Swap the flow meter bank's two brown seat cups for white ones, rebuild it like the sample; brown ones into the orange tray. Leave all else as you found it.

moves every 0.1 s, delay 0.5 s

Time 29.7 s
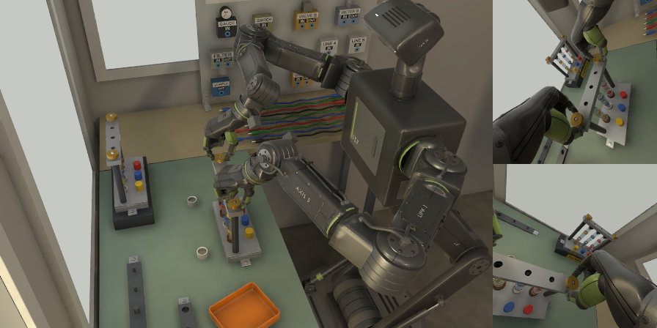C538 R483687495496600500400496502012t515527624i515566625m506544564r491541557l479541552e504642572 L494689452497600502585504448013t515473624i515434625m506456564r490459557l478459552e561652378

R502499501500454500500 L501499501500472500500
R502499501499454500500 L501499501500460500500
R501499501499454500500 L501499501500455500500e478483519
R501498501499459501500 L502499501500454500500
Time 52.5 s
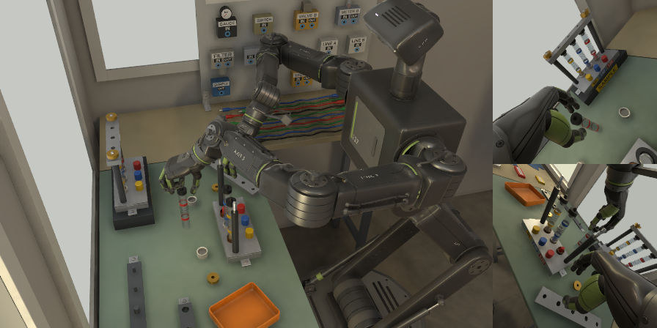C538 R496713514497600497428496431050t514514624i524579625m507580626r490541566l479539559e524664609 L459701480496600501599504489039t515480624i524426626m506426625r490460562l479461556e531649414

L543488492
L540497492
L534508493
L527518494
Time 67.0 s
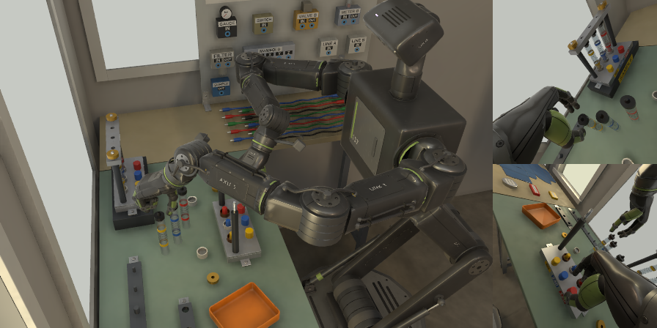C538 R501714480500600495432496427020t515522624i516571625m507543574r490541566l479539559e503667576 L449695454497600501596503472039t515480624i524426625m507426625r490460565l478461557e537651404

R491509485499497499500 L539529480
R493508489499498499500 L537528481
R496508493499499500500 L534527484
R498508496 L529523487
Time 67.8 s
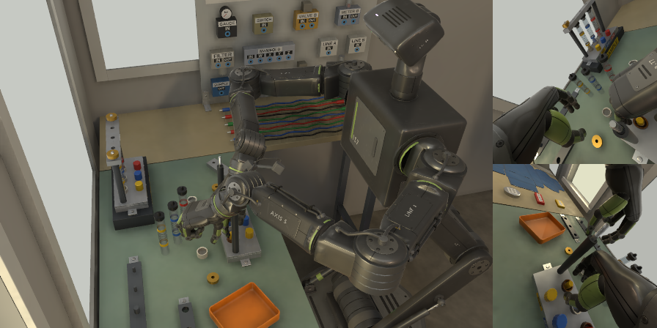C538 R491721461504600492440496420023t515520624i515573626m506543575r490540566l478539560e500672562 L478708438497600501596503472040t515481625i524426625m507426625r490460566l479461559e559657379

hold
hold
hold
hold
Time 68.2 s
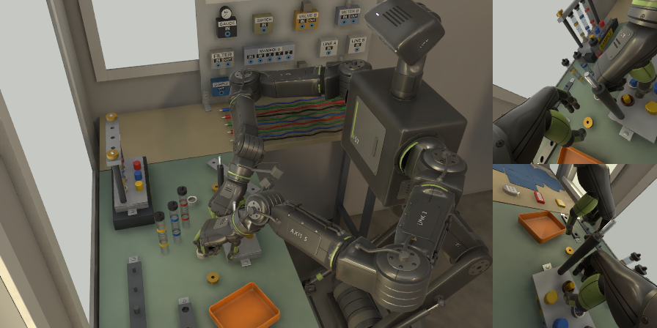C538 R491722461504600492440496420023t515520624i515573626m506543575r490540566l478539560e500673562 L485714434498600501596503472040t515481625i524426625m507426625r490460566l479461559e565659375

hold
R501499502 L500499502
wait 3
R500502503500499500500t500505500i500494500
R500505505
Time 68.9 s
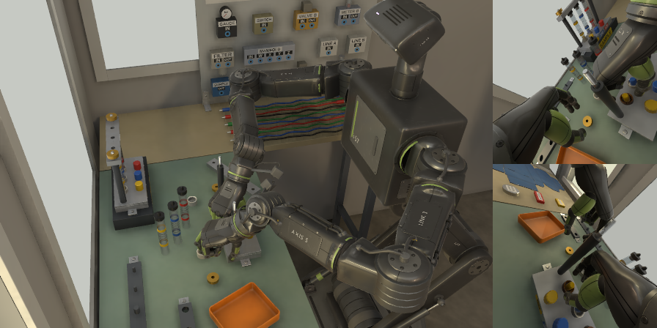C538 R491722461504600492440496420023t515520624i515573626m506543575r490540566l478539560e500672562 L485714434498600501596503472040t515481625i524426625m507426625r490460566l479461559e565659375

Rt500505500i500494500
R501500502499500500500t500504500i500494500
Rt500504500i500494500
Rt500504500i501493500
Rt500504500i501493500
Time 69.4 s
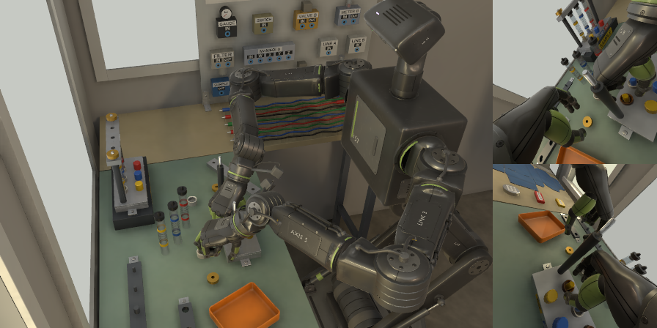C538 R491723462504600492441496420019t515523624i515570626m506543575r490540566l478539560e500673563 L485714434498600501596503472040t515481625i524426625m507426625r490460566l479461559e565659375

Rt500504500i501493500
Rt500504500i501493500
Rt500501500i500497499
Rt500505498i501493497m500500498r500500498l500500498
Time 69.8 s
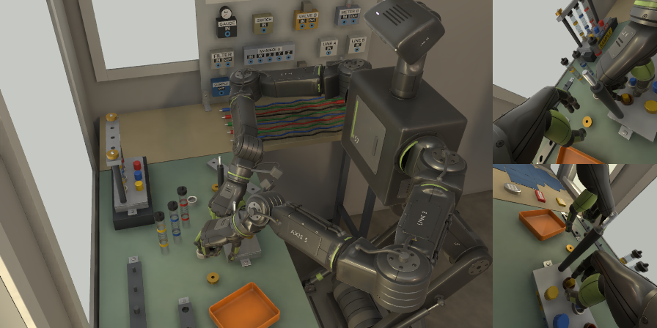C538 R491724462504600491441496420011t515527624i515564626m506543575r490540566l478539560e501673564 L485714435498600501596503472040t515481625i524426625m507426625r490460566l479461559e565659375

Rt500507498i501491496m500500497r500500497l501500497
Rt501509497i501495497m500500497
Rt501508498m500500497r500500497l501501497
Rt501509498m500500497r500500497
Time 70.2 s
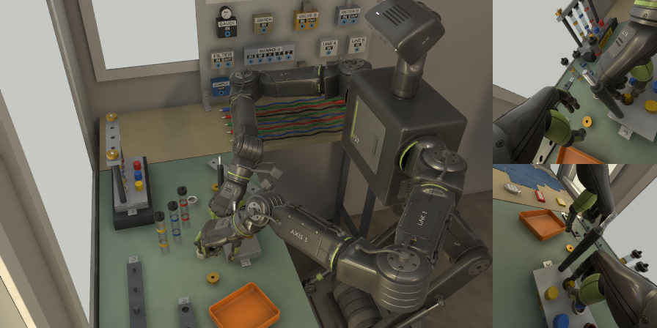C538 R491724462504600491441495420004t515531625i516557627m506543575r490540566l478539560e501673564 L485714435498600501596503472040t515481625i524426625m507426625r490460566l479461559e565659375

Rm500500497r500500497l500500498
Ri501493498m500500497r500500497l500500498
Lt500503500i499495501m499505498
Rt501506498m500500497r499501498l500501498 Lt500512501i497485502m498519487
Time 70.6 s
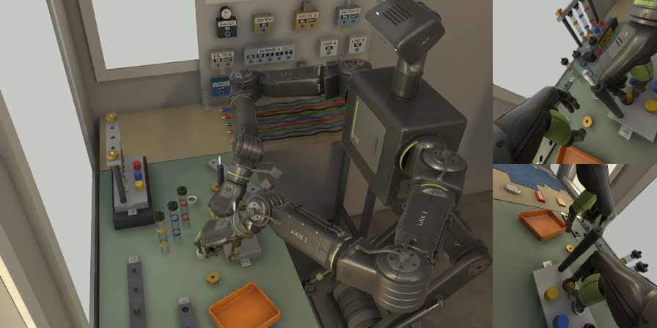C538 R491724462504600491441495420004t515530624i516554626m506544572r490540564l479539557e501673564 L485714434498600501596503472040t515481625i524426625m507426625r490460566l479461559e565659375

Lt500523500i494476500m499526471
Lt501526498i494476497m501523457
Rm500501499r500501499 Lt500519497i494485496m501511469
Li497493498m500501484
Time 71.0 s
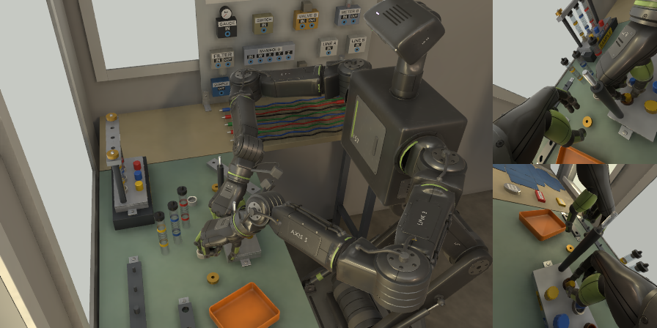C538 R491724462504600491441496420003t515532624i516557626m506544568r490540560l479540555e501673564 L485714435498600501596503472040t515481625i524426625m507426625r490460566l479461559e565659375

Lt500504499m500500493
hold
hold
R500491501 L509500502t500489502i499506502
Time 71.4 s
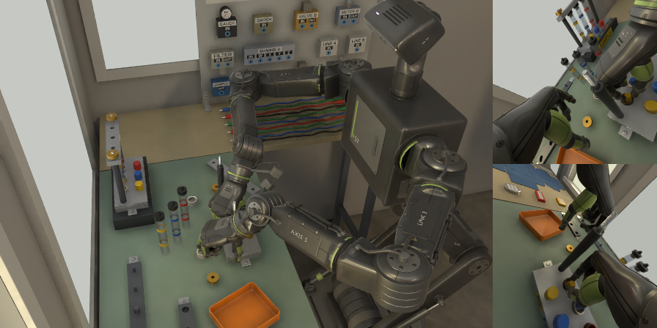C538 R491724462504600491441496420003t515532624i516556626m506544565r490541558l478541553e501673564 L485714435498600501596503472060t515502625i519401626m505454593r490460566l479461559e565659375

R499481501 L519501504t500483502i499511502
R495472505 L527502505501499500500t500485501i500512501
R489469512 L531503505t500489500i500511500
R479467519500499500500 L533505507501499499500t500489500i500510500
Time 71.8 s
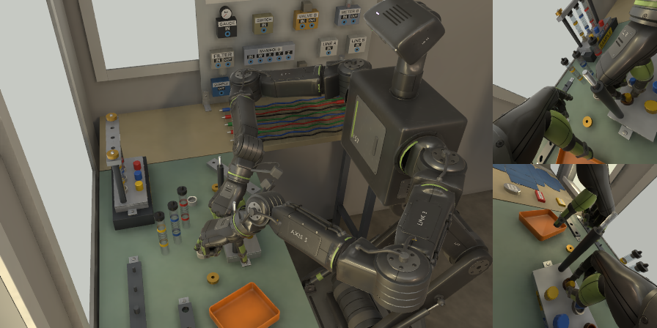C538 R491724462504600491441496420004t515532624i516556626m506545565r490542558l478541553e501673564 L485714435498600501596503472072t515512623i516394624m506456575r490460566l479461559e565659375

R471468525 L533505511t500487500i500511500
R467471530500499500500 L529504515t500488500i500511500
R467476533 L525504518t500498500i500511500
R472484537 L519503522t500498500i500505500e491501503
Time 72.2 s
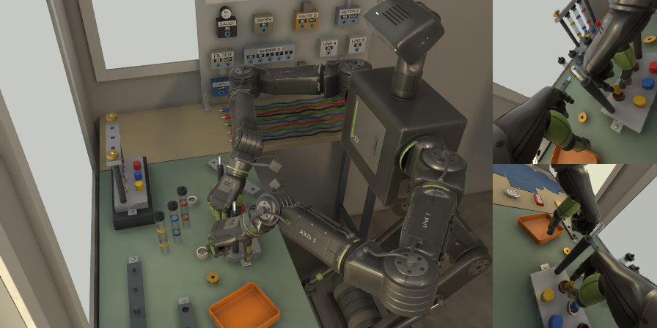C538 R490717463504600491441495420004t515532624i516556626m506545565r490542558l478541553e500670565 L492715436498600502596503472051t515497625i515406626m506456574r490460566l479461559e569660373

R477494540 L513502528498501501500t500498500i500504500e480498507
R481506540500501500500 L505500538495504502500
R484516539500503500500 L499498546493506503500t501497499i501507499m500500499
R484529533500505500500 L495497545491508504500t500499500i500501500m501500500
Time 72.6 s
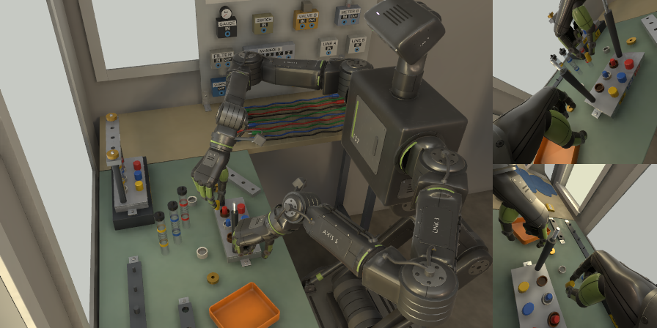C538 R477703475504600491442496419004t515532624i516556626m506545565r490542558l478541553e503661576 L507717440498600503596503473028t515482625i515421626m506456574r490460566l479461559e575662370

R484535526500506500500 L492496537489509505500m500500501
R488534517501505500500 L488497524489509505500m500500501
R491528510501504500500 L483499512490508504500
R495522505 L476503500490508504500e488493512
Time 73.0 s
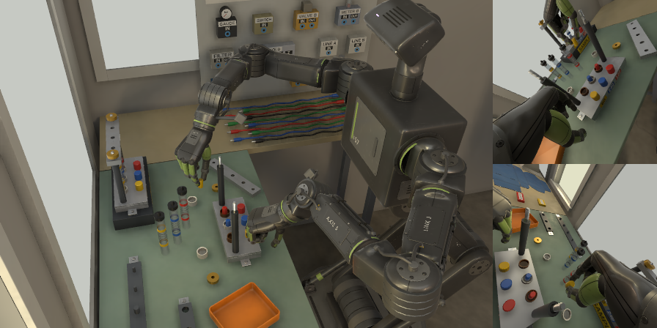C538 R467702491504600491441495419004t515532624i516556626m506545565r490542558l478541553e508664588 L511718454496600498595503470024t515480625i515426626m506457574r490460566l479461559e561662377

R498515502 L470508493491508504500e493496508
R501507500 L472514491493506504500e496503504
R501501500 L479517491496504503500
L489516494
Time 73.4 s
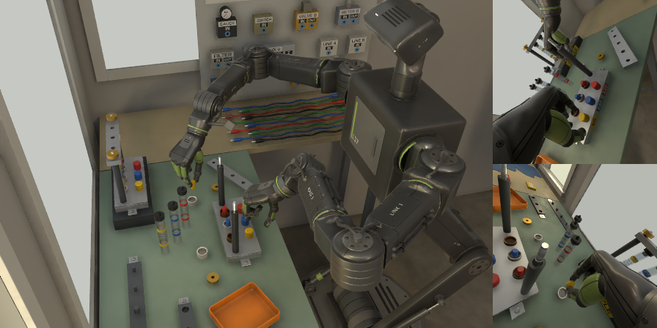C538 R461715501504600491436496424004t515532624i516556626m506545565r490542558l478541553e510669591 L507717466489598486591504458023t515480625i515427626m506457575r490460566l479461559e548661387

L497513497
L500507499
L501502499499500500500
hold
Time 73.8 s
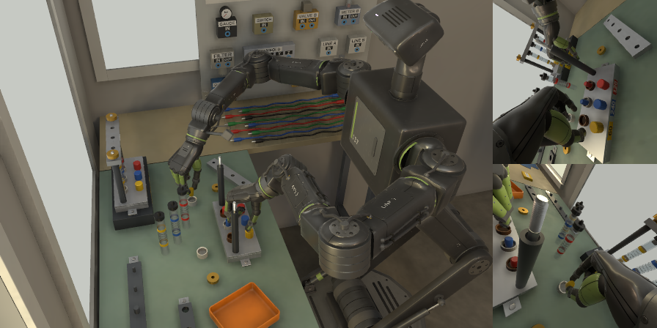C538 R459722502504600491434496425004t515532624i516556626m506545565r490542558l478541553e511672592 L495721465482595474586503448023t515480625i515427626m506457575r490460566l479461559e544660392

hold
R501499499
hold
hold
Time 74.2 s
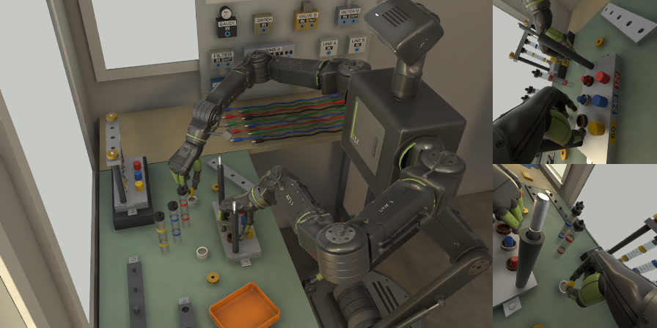C538 R459722503504600491434496425004t515532624i516556626m506545565r490542558l478541553e511672592 L492727463480594474585503447023t515480625i515427626m506457575r490460566l479461559e544663392

hold
hold
hold
R501499499 L501499499
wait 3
R502506498499501500500t502507499i501491497m500500499r500501499l500501499 L502504499t500494500i500506500
R502513497 L503507498500500501500
R502514498t502508498r500501499 L502505498t500494500i500507500
R501509499500500501500m500500499l500500499 L501501499t500495500i500507500
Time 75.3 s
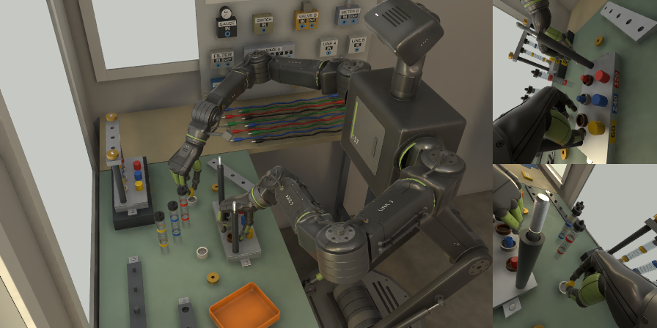C538 R459723502504600491434496425004t515532624i516556626m506545565r490542558l478541553e510672591 L492727463480594473585502447023t515480625i515427626m506457575r490460566l479461559e544663392

Lt501494500i500505500
Lt501494499i500501499
Li501507498m500500499
R501499500 Lt502491498i501512497m500500497r500500497l500500498
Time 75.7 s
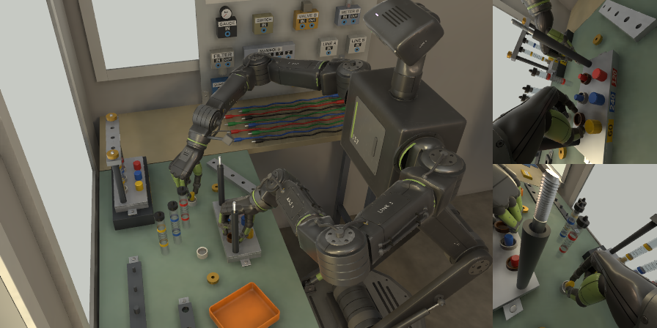C538 R460726501504599490434496425004t516531624i516556626m506545564r490543557l478542552e511673591 L492729463480594473585503447016t514475625i515432626m506457575r490460566l479461559e545664391

L501501499t502491498i501513497
Lm500500497r500500497l501500497
Li502511497m500500497r500500497
Rt500508498m500500499r500500499 Lm500500497r500500497l501499497
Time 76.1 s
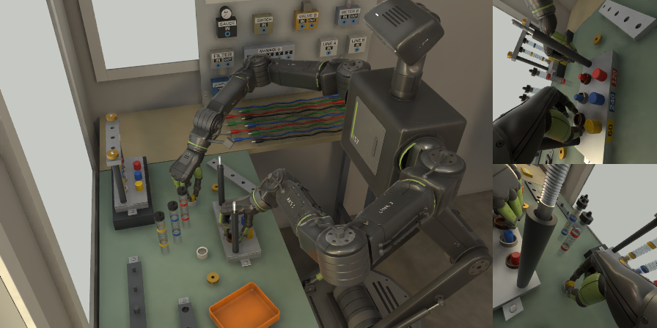C538 R460728501504599491434495425004t516531624i516556626m507545563r490543557l478542551e511674591 L492729463480594473585503447012t514472625i515434626m506457575r490460566l479461559e545664391

Rt500506499i501494498
Rt500502499i500498499m500501500r499500500 Lm500500497r500500497l500500498
Rt501499500i500501500m500500501r500500501 Lm500500497l500500498
Rt501497500i500503500
Rt500495500i499505500 Lt502490497m500500497r500499498l500499498
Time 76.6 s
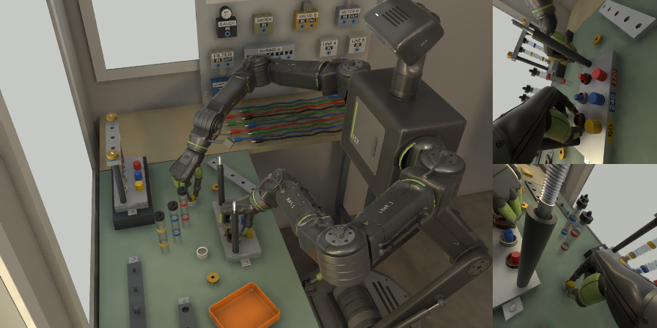C538 R460728502504599490434495425004t516531624i516556626m507545563r490543556l478542551e511674591 L492729463479594473585503447012t514473625i515435626m507456570r490460562l479461556e545664391

Rt499486500i499518499m500498503r500500503l501499504
R501499499t499491500i499515500m500499504r500500504l500499503
R502502500t499496500m500499507r500498505l501498506 Lm500499498r499499499l500499499
R502505500i500502500m500500506r500499503l500499503
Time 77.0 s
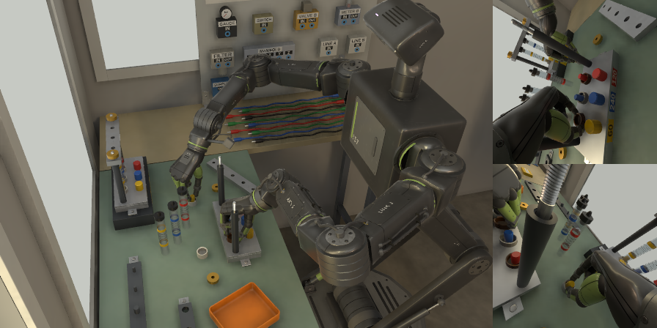C538 R460728502504599490434495425006t516530624i516557626m507545563r490543556l478542551e511674591 L492729463479594473585503447012t514473625i515435626m507456567r491460559l479460553e545664391

R502507500m500500505l500500503
R502506500m500500503r500500502l500500502 Lr500498499
hold
R502500500r500500502
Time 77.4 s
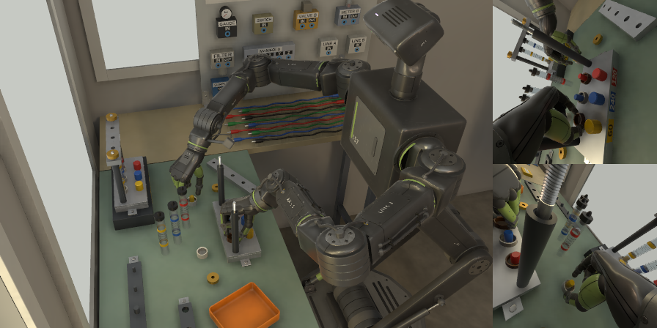C538 R460729502504599490434495425024t516519624i515573626m507544567r490543560l478541554e511675591 L492729463479594473585503447012t514472624i515435626m507456564r491459557l479459551e545665391

Rr500500502l501500501
Rr500499501
Rt500505500i500495500r500499501
hold
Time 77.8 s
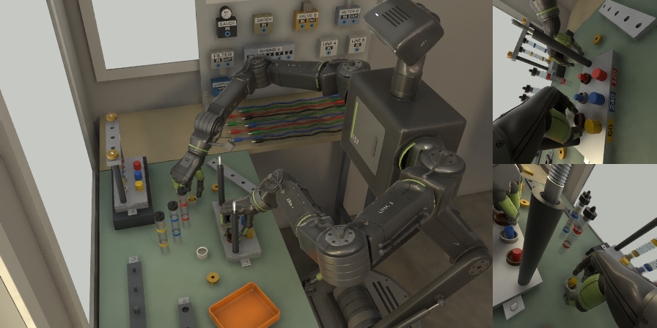C538 R460731502504599490434495425024t515520624i515574625m507543573r490541563l478540558e511676591 L492729463479594473585503447012t514472624i515435626m507455563r490458556l478459551e545665391

Rt500505500i500495500
Rt500504500i500495500
Rt500504500i500495500
Rt499504500i500494500
Rt500502499i501496499
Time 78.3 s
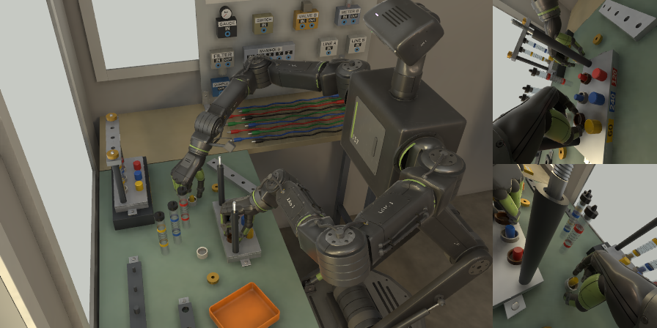C538 R460732502504599490434495425022t515521624i515572625m507543574r490541566l479539559e511676591 L492729463479594473585503447012t514472624i515435626m507455563r490457556l478459551e545665391

Rt500508498i501491497m500500498r500500498l500500499
Rt501515496i502486495m500500497r500500497l500500497 Lt503491498
Rt502516496i502486496m500500497
Rt502517495m500500497r500500497l501500497
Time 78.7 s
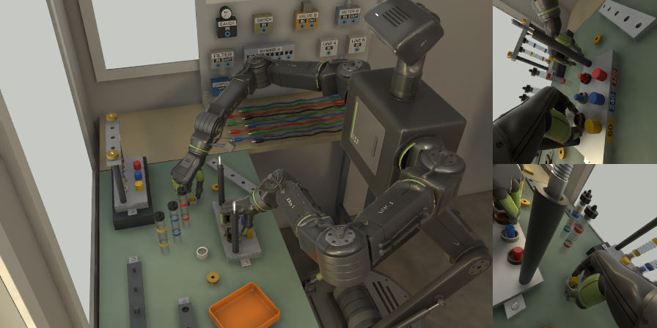C538 R460732502504599490434495425014t515526624i515567626m507543574r490540566l479539559e511676591 L492729463479594473585503447012t514472624i515435626m507455563r490457556l478459551e545665391

Ri502486496m500500497r500500497
Rt502515496m500500497r500500497l501501498
Rm500500497r500500497l500500498 Lt503489498i501513497
Lt503484496i502517495
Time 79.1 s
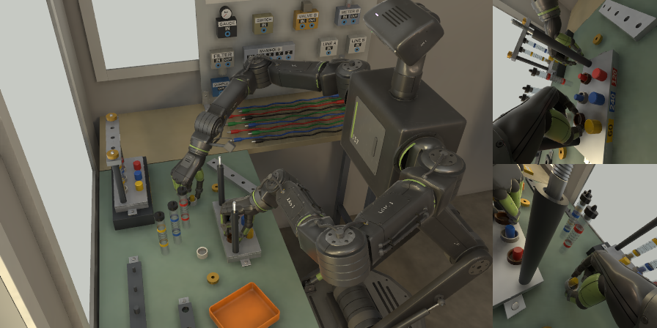C538 R460732502504599490434495425012t515527624i515564625m507543572r490540564l479540558e511676591 L492729463479594473585503447012t514472624i515435626m507455563r490457556l478459551e545665391

Rm500500497r500501497l500500498 L501499500i503518494
L501495500
R501498500 L502489500t503486496i502515495
R503490501m500501498r499501499l500501499 L505483501501499500500t502491498i501510497
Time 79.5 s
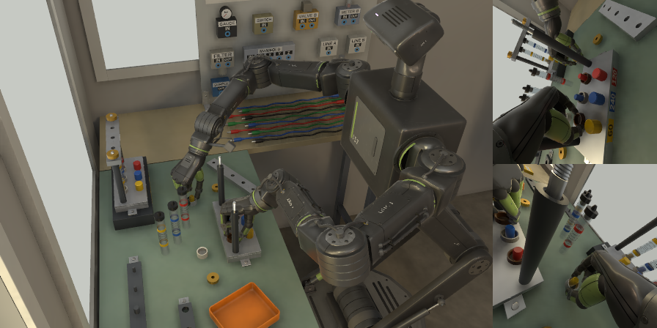C538 R460732502504599490434495425011t515528624i515565625m507544568r490540560l479540555e511676591 L492729463479594473585503447012t514472624i515435626m507455563r490457556l478459551e545665391

R508482503 L509479503501496500500t501492498i501508498m500500501
R520479509 L517477506500491500500r500500501l500500501e494487507
R532479515r500502499l500501499e514488524 L525477507500487500500t500491498e490486513
R542482520e519487529 L530482505500484500500i502509498m500500501e489490513
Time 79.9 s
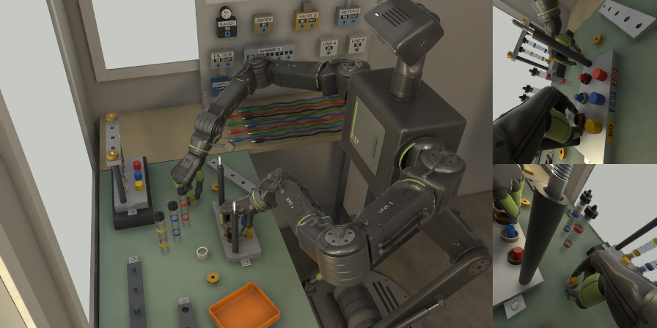C538 R460732502504599491434495425011t515528624i515565625m507544564r491541557l479540552e511676591 L492728463480594473585503447012t515472624i515436626m507455562r490457556l478459551e545664391

R548484519 L530488501500483500500t500489497i502511497
R550489513500499499500 L526496492500482500500t500487497i502513496r500500499
R548489504500498499500 L519499484500482500500t501486497i502515496m500500499
R546490489501497499500 L513502476500482499500t501484496i502516495l500500499
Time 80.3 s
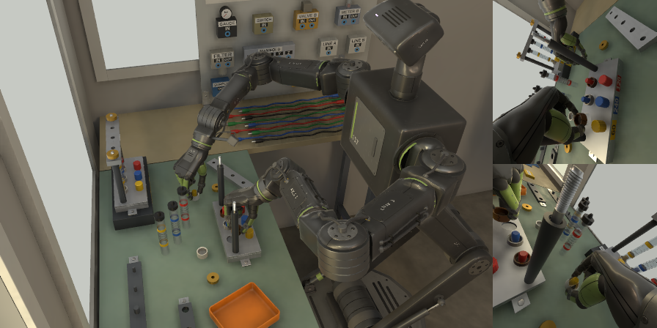C538 R466725504503599491434495425011t515528624i515565625m507545563r490542556l478541551e515672598 L497719464482594472589503455012t516473624i515436626m507455563r490457556l478459551e543659393

R542489474501496500500 L509504469499481499500t501486496i502514496
R536489462500496500500 L505504461499482500500t500491498i501509498e514501484
R530490456500497500500 L501504455500483500500t500492498i501508498l501500500e522500476
R519491453500498500500 L498503450500486500500m500500501r500500501l501500501e530499470
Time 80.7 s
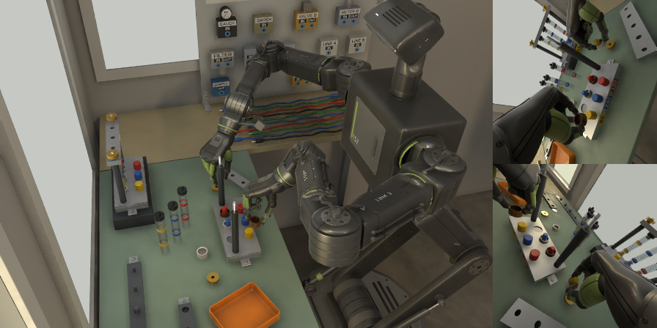C538 R486719511503599490434495425011t515528624i515565625m507545563r490543556l478542551e524669608 L509715463489594468598504479012t515473624i515436626m507455564r490457556l478459552e541658396

R506492453 L496503447500488500500
R491495453500499500500 L492502447499489500500
R480499453 L490502449499490500500
R474506455 L488502451500491500500
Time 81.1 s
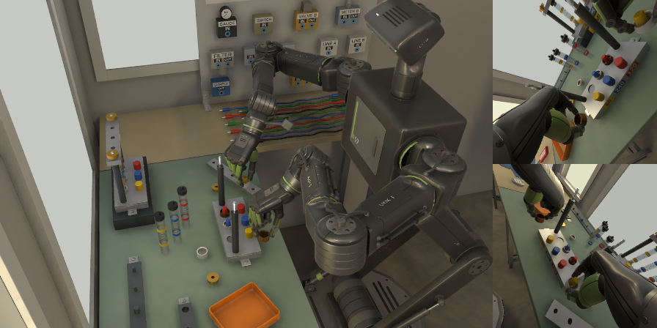C538 R502715500504599491438495422011t515528624i515565625m507545563r490543556l478542551e514670598 L512717448499594466600503506012t515473624i515435626m507455563r490457556l478459551e547659389

R474513460499499500500 L489504453500491500500t501491498i502510497
R479518469 L490506460500492500500i501509497e519499490
R486520478 L492508469499494501500i501509498
R493518489 L495509481499496501500
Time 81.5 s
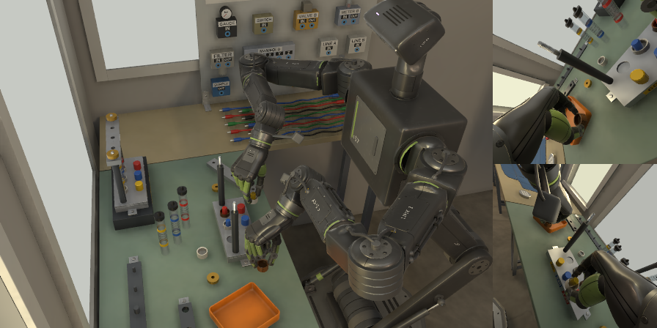C538 R502713479504600491439496421011t515528624i515565625m507545563r490543556l478542551e504671577 L509719426506594466597503524012t514473624i515435626m507455564r490457557l478459552e561660377

R498514497 L498509491t500492498
R500508501 L500505497
hold
L501499501
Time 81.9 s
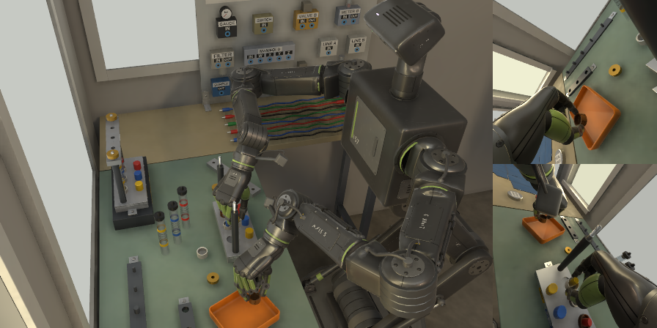C538 R492719463505600491440496420011t515528624i515565625m507545563r490543556l478542551e501675563 L504722407510594468593502536012t515473624i515436626m507455564r490457557l478459552e570660372

hold
hold
hold
hold
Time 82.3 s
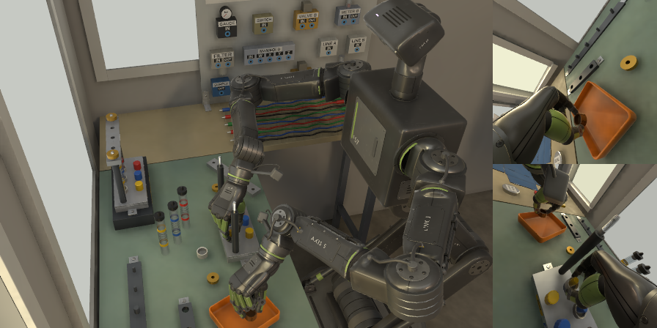C538 R491724461504599491440495420011t515528624i515565625m507545563r490543556l478542551e501677562 L503725403511594467592503538012t514473624i515436626m507455564r490457557l478459552e571662372

R500499502
L500498503
R500499502
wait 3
R501501502501500500500 L500508502500499500500
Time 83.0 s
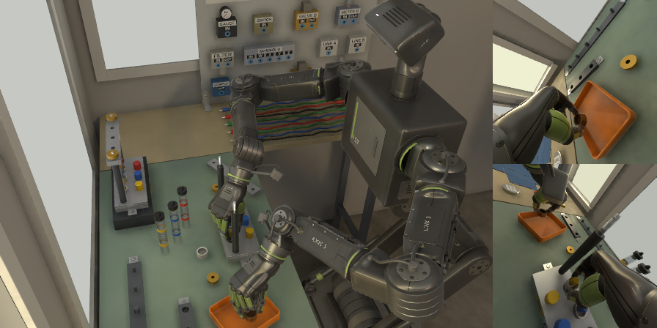C538 R491724461504599491440495420011t515528624i515565625m507545563r490543556l478542551e501677563 L503725403510594467592503538012t514473624i515436626m507455564r490457557l478459552e571662372

R501503503 L500517502
L500518501
R501501502 L500513501
L501506502
R501501501
